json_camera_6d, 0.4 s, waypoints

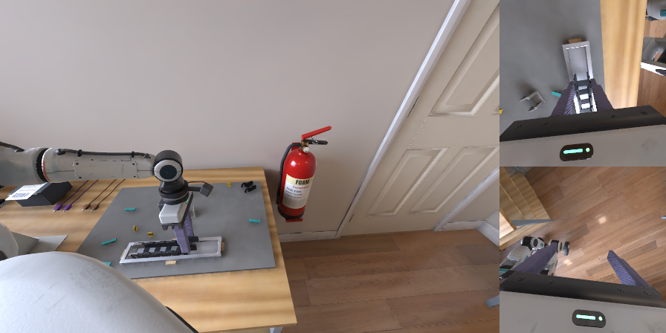R 463 243 118, 0 80 60, 85 32 -42, 128. L -188 227 535, 1 88 47, 7 47 -88, 39. Base. Head 31 37. Camera 558, 0 -80 -60
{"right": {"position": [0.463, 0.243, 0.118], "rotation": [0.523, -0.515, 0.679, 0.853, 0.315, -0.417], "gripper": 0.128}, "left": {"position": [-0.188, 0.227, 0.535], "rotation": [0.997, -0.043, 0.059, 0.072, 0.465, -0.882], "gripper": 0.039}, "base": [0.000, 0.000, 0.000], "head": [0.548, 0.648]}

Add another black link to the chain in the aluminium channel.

{"right": {"position": [0.463, 0.242, 0.118], "rotation": [0.523, -0.515, 0.680, 0.853, 0.315, -0.417], "gripper": 0.128}, "left": {"position": [-0.186, 0.235, 0.539], "rotation": [0.997, -0.046, 0.058, 0.074, 0.599, -0.797], "gripper": 0.029}, "base": [0.000, 0.000, 0.000], "head": [0.547, 0.648]}
